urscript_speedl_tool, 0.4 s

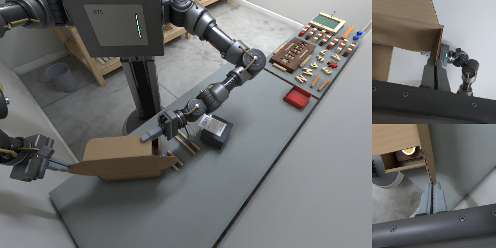R -356 529 168, 27 96 4, 15 0 -99, 2. L -115 503 256, -79 -3 -62, -1 -100 6, 3. Base. Camera 1594, 3 84 54, 100 -4 0

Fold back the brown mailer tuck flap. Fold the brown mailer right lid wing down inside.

speedl(in_tool([0.000, 0.000, 0.000, 0.00, 0.00, 0.00]), a=5) # right
rq_move(254) # right
speedl(in_tool([0.009, -0.047, 0.005, -0.40, -0.23, 0.83]), a=5) # left
rq_move(255) # left
set_base([0.000, 0.000, 0.000])
